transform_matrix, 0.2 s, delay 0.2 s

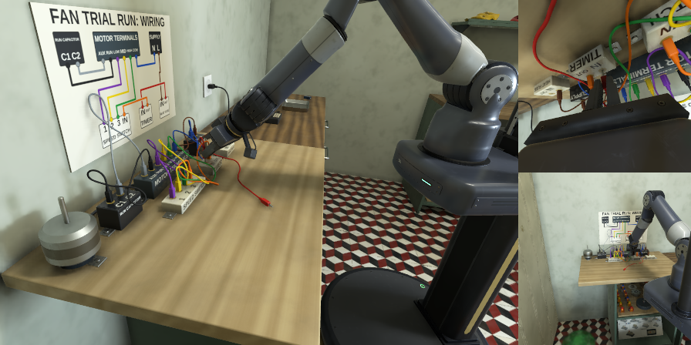R 692 -129 61, 56 -40 -73, 58 81 0, 10. Base. Camera 649 649 388, -12 -89 -44, -99 10 6
matrix: -0.591 0.583 0.557 0.692 0.423 0.812 -0.401 -0.129 -0.687 -0.001 -0.727 0.061; gripper: 0.010
base: 0.000 0.000 0.000

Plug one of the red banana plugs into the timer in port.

matrix: -0.592 0.584 0.556 0.691 0.423 0.812 -0.402 -0.129 -0.686 -0.003 -0.728 0.053; gripper: 0.005
